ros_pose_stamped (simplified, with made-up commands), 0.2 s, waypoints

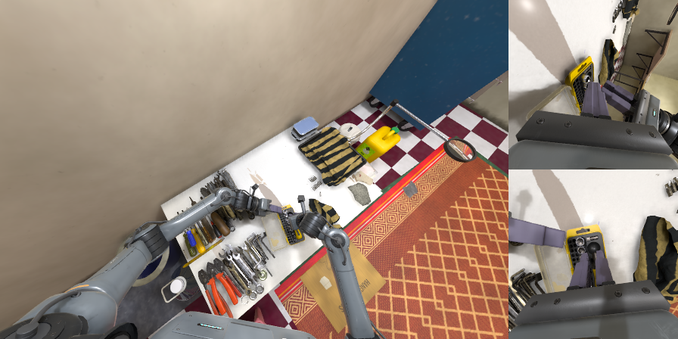R 367 -154 71, 27 13 -95, 43 -90 0, 15. L 389 -84 67, 2 -88 -48, 2 -48 88, 0. Base. Camera 219 9 881, 41 6 -91, 14 -99 0
right_pose: {position: {x: 0.3671, y: -0.1543, z: 0.0713}, orientation: {x: -0.964, y: -0.220, z: -0.147, w: 0.032}}
right_gripper: {position: 0.0146}
left_pose: {position: {x: 0.3886, y: -0.0836, z: 0.0666}, orientation: {x: 0.859, y: 0.014, z: 0.006, w: 0.511}}
left_gripper: {position: 0.0000}
base: {forward: 0.0000, left: 0.0000, turn_left: 0.000}

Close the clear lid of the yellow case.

right_pose: {position: {x: 0.3678, y: -0.1556, z: 0.0722}, orientation: {x: -0.964, y: -0.220, z: -0.145, w: 0.032}}
left_pose: {position: {x: 0.3896, y: -0.0837, z: 0.0681}, orientation: {x: 0.859, y: 0.013, z: 0.006, w: 0.511}}
left_gripper: {position: 0.0002}
base: {forward: 0.0001, left: 0.0000, turn_left: 0.000}
